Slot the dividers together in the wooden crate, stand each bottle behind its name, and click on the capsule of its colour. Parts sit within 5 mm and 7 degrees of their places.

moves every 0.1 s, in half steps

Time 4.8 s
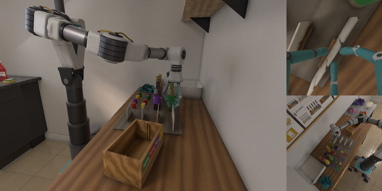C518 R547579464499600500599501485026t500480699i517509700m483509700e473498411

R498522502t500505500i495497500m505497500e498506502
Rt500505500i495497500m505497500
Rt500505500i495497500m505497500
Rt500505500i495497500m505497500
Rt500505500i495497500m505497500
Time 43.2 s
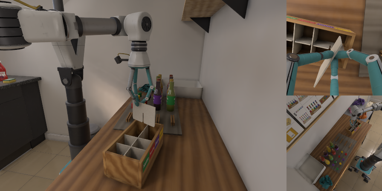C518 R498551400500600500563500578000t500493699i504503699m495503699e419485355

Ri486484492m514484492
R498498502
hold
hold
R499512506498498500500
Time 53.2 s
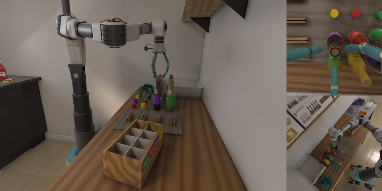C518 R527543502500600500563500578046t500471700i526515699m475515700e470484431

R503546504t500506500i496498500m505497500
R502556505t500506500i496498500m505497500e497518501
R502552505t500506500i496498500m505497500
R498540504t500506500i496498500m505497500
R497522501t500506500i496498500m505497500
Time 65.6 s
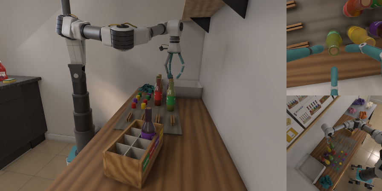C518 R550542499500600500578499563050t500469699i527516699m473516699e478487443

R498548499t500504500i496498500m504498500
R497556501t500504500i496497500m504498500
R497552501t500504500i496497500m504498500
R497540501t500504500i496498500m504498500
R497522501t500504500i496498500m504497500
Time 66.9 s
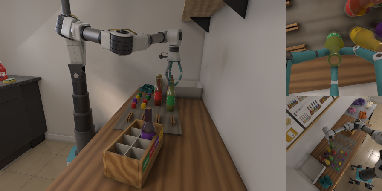C518 R550554499500600500578500563021t500484698i515509699m485509699e477492443

Ri476486490
Rt500517494
hold
Ri476487490
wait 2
R497482501
R496466498
R491458487t500518494i474486489m525485489
R481460470t500521493i471484487m528483487
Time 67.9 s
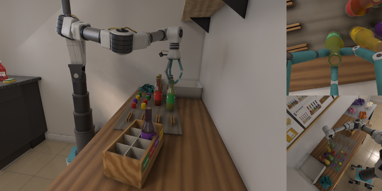C518 R549550497500600500578500563021t500484698i515509699m485509699e477491442

R469458442t500523491i468482485m532481485
R457456416500502500500t500524490i466481483m533481483e457476429
R447454395499504502500e440472414
R440456387499504502500t500524491
R438456384499504502500
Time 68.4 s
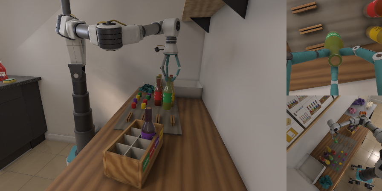C518 R540543477500600500579500561021t500485698i515509699m485509699e467487427

R438456384500506500500
R436456383500506500500
R435456385499506502500
R432456385499506502500
R434456386499506502500
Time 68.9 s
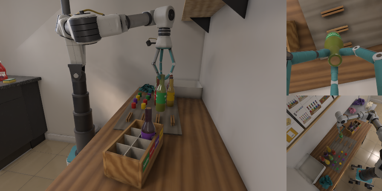C518 R528535454500600500581500558021t500485698i515509699m485509699e448481410

R431456387500506500500
R429454388500506500500
R425454391500506500500
R422456392499506502500
R421456393499506502500
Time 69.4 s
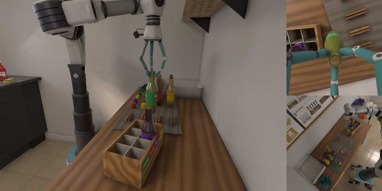C518 R511526426500600501584499554021t500485698i515509699m485509699e427473399

R419456394497506501500
R419456394497506501500
R422458392500506500500
R431462387500506500500e425478489
R444466380499506502500
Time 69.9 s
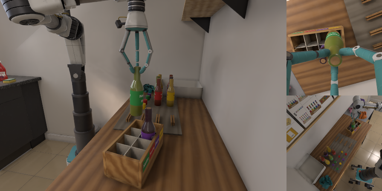C518 R496519405500600500586499551021t500485698i515509699m485509699e406466394

R463474374499506502500
R479480368499506502500
R496488366498506499500
R508494368
R516506374498504499500
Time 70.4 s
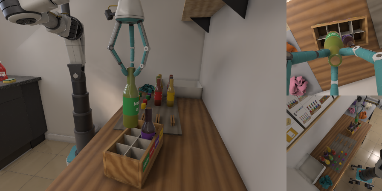C518 R493516373500600501588500547021t500485698i515509699m485509699e404465394

R521518387497504501500
R519530418
R512534450
R505522478
hold
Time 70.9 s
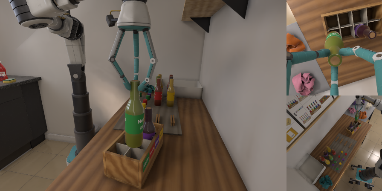C518 R496523358499600501589500545021t500485698i515509699m485509699e413468395

hold
hold
hold
Rt500523492i465482483m534481483
hold
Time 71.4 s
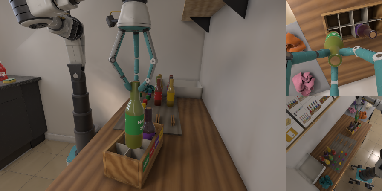C518 R497523358499600500589501545021t500485698i515509699m485509699e413468395

R496492507
hold
hold
hold
R496494503
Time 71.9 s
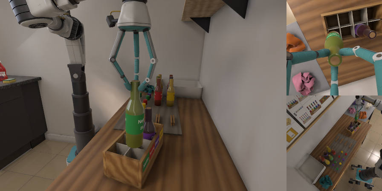C518 R497523358499600500589501545021t500485698i515509699m485509699e412468395

hold
R496496503501500498500
R496510504
R494526504502500496500
R494538504
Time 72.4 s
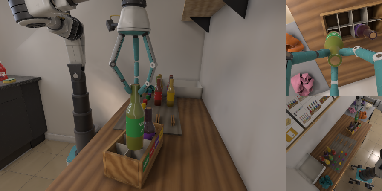C518 R497526358501600501589499545021t500485698i515509699m485509699e411468395

R494540504
R496538504499500497500
R497538505
R498544504
R496550503
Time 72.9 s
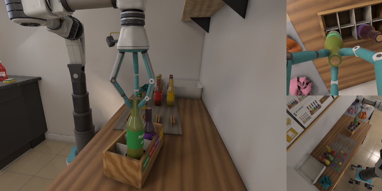C518 R497537358501600501589498545021t500485698i515509699m485509699e409467394

R496558503
R496562503
R496564504
R496560503
R496546503
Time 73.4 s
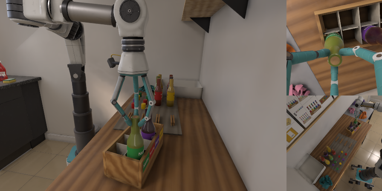C518 R497552358501600501589498545021t500485698i515509699m485509699e409468394

R496530503
R496514504
Rt499522492i465481482m535482483
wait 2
Rt499517494i474485488m527486488
Rt500506498i491495497m509495497
Rt500499500i500501500m499500500
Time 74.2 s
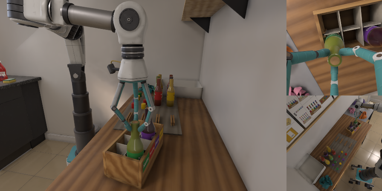C518 R496555358502600500589498545023t500483698i516510699m484509699e410468394

Rt500499500i501501500m499501500
Rt500499500i501501500m499501500
R498494504t500498500i502501500m499501500
R496480503t500494500i505503500m495503500
R496462503t500486501i510505500m490506500
R497444501t500488501i509505500
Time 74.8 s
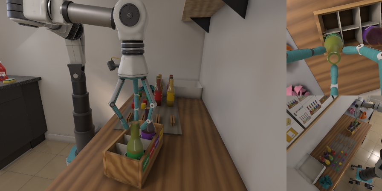C518 R496551358502600501589498545044t500471699i524514699m475514699e409468394

R497438505t500494501i506503500
R500448522t500499500m498501500
R506466546
R512478578500498500500
R519484606500496500500e501508498
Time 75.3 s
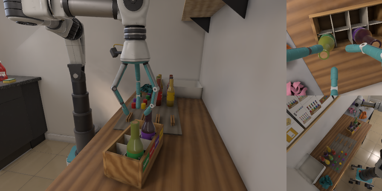C518 R498543365502600500589498546052t500468699i528516699m472516699e408466394

R521486623502494501500
R524486631502492501500
R525486633502492501500
R524486635500492500500
R524486635500492500500
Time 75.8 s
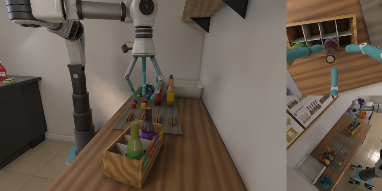C518 R504541395502600500586499551052t500468699i528516699m472516699e409468394

R524488635502490501500
R524488635502490501500
R525488633502490501500
R523488632500490500500
R523488632500490500500e563522516
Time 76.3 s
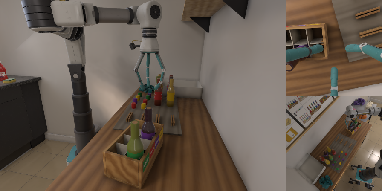C518 R510539423501600500582499557052t500468699i528516699m472516699e420472396

R525488633500490500500e570520522
R524488635502490501500
R527488634502490501500
R525488633500490500500
R525486633500490500500
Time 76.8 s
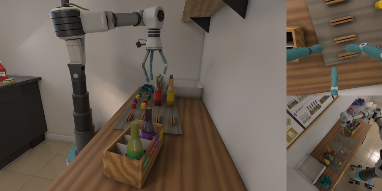C518 R516537452501600500578499563052t500468699i528516699m472516699e437477403

R525484633500490500500
R524484635500490500500e589520558
R524486635500490500500e586512561
R522486634500490500500
R522488634500490500500
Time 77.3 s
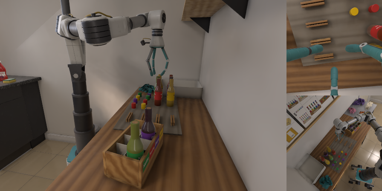C518 R522534481500600500573500569052t500468699i528516699m472516699e457482416

R523492632500490500500
R525496633500492500500e576492581
R524500635500492500500e571488582
R523504632500492500500e563492583
R519516626
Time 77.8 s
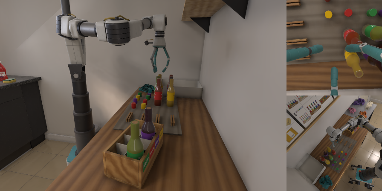C518 R528534509499600500568501573052t500468699i528516699m472516699e474481435

R520528613501494498500
R514536583
R505538552
R502526523
hold
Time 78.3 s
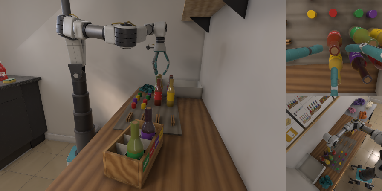C518 R530541523500600500567500574052t500468699i528516699m472516699e481485448

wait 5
R497498501
hold
hold
R497512501t500504500i496497500m504498500
R497528501
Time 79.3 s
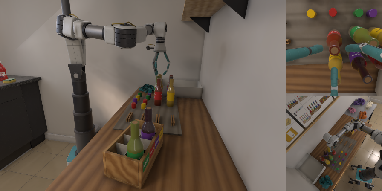C518 R531542523500600500567500574052t500468699i528516699m472516699e481485447

R496546500t500504500m504498500
R497556501t500504500i496498500m504498500
R497552501t500504500i496498500m504498500
R496540503t500504500i496498500m504497500
R496524503t500504500i496498500m504497500
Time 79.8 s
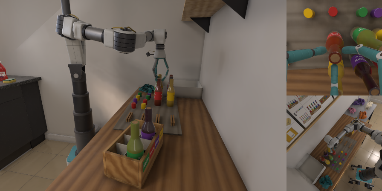C518 R531553523500600500567500574035t500476699i520512699m480512699e480491447

Rt500504500i496498500m504498500
Rt500504500i496498500m504498500
Rt500504500i497498500m504498500
Rt500504500i501500500m499500500
Rt500504500m499500500
Rt500504499i493496498m507496498
